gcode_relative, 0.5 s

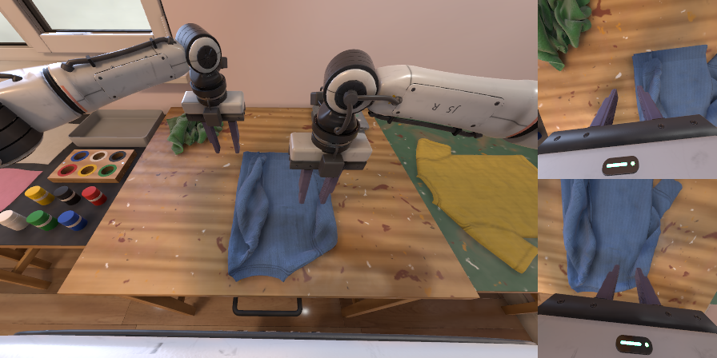R 400 -96 934, 0 1 -100, 1 -100 -1, 37. L 568 127 933, 14 -1 -99, 0 -100 1, 45. Base. Camera 146 1 1307, 63 1 -77, 1 -100 0

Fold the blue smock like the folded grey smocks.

T1 G91 G1 X44.0 Y-58.9 Z7.0 A0.0 B-1.4 C0.1 S37.2
T2 G91 G1 X-38.1 Y35.0 Z11.4 A0.2 B3.3 C0.0 S48.4
